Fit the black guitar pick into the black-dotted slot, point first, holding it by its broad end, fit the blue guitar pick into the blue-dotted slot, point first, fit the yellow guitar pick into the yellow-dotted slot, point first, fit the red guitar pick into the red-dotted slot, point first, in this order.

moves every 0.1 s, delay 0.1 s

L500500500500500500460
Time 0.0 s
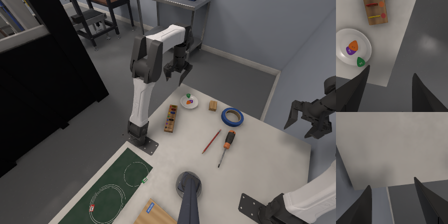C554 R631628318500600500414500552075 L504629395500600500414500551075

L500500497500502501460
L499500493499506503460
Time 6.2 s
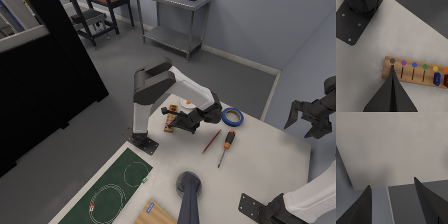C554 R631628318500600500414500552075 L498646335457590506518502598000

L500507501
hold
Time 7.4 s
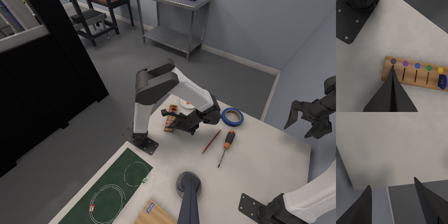C554 R631628318500600500414500552075 L498650335457590505518503598000

hold
L501501500500500500518
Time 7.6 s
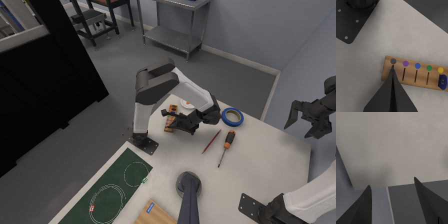C554 R631628318500600500414500552075 L498650335457590505518503598000

hold
hold
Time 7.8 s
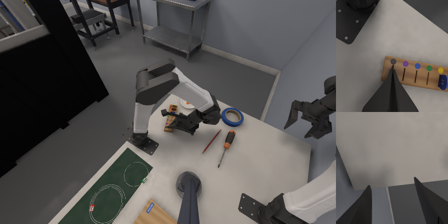C554 R631628318500600500414500552075 L498650335457590505518503598014

hold
L501497500
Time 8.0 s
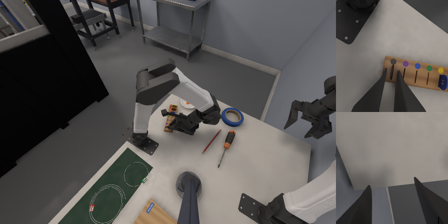C554 R631628318500600500414500552075 L498650335457590505518503598018

L501491500
L501485504500501500500
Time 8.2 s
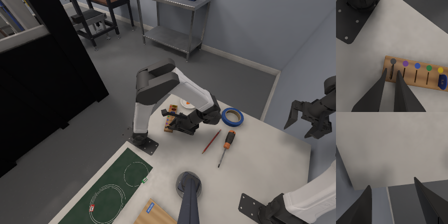C554 R631628318500600500414500552075 L498650335457590505518503598018

L502483512500501501500
L504486522501501502500
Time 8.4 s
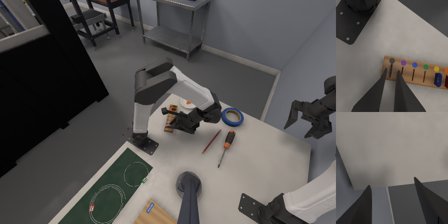C554 R631628318500600500414500552075 L498647336457590505518503598018

L507492532
L508497538501500502500
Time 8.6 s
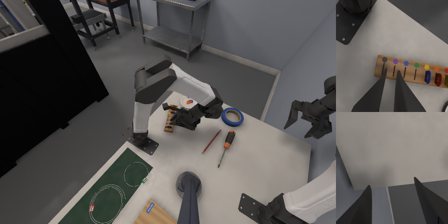C554 R631628318500600500414500552075 L499644341456589506519502598018

L507499538
L505501533
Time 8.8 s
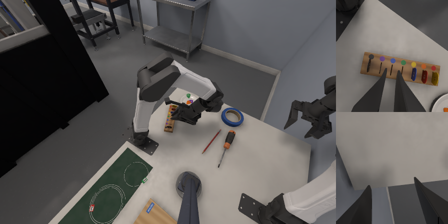C554 R631628318500600500414500552075 L501644348455589507518502598018

L505501527500501501500
L504503519
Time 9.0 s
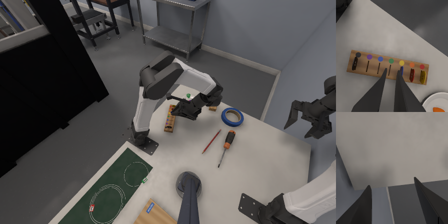C554 R631628318500600500414500552075 L502644354455589507518502598018

L502506512
L500506506
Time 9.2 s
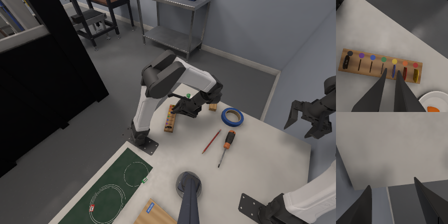C554 R631628318500600500414500552075 L502645357454589507519502598018

hold
hold
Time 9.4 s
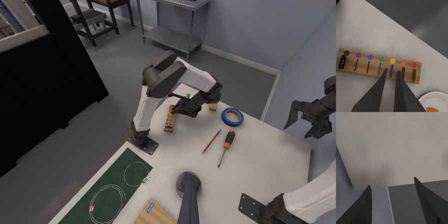C554 R631628318500600500414500552075 L502646358454589507519502598018

hold
L500504500
L501507500500499501500
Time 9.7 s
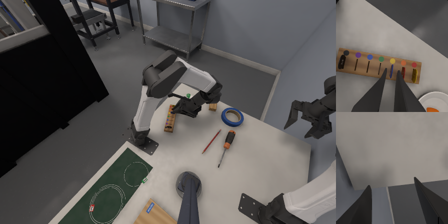C554 R631628318500600500414500552075 L502646358454589507519502598018

L501509501
L501509500
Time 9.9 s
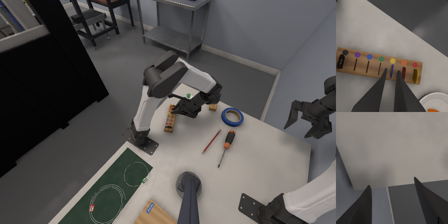C554 R631628318500600500414500552075 L503648358454588507518502598018

L500508500501500500500
L500506501
